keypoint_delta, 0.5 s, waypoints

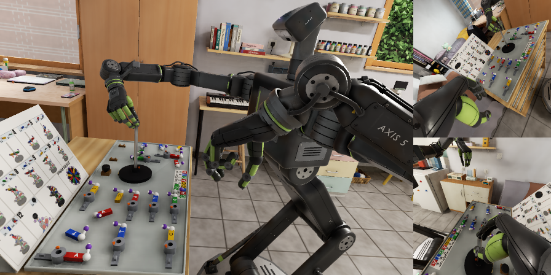R -220 324 881, 55 84 1, 1 0 -100, 19, tips 15 28 125, 24 61 126, 6 62 125, -10 40 66, -22 39 59. L 71 237 412, 0 100 0, 89 0 -46, 31, tips 15 -24 125, 24 -70 126, 6 -70 125, -10 -40 66, -21 -39 59. Base. Camera 547, 4 37 93, 99 -11 0

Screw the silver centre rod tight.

R500500500500500483500500517t499510500i500494499m500492500r500500500l500500499 L500500500t500500500i501500500m500499500r500500500l499500499 B500500500
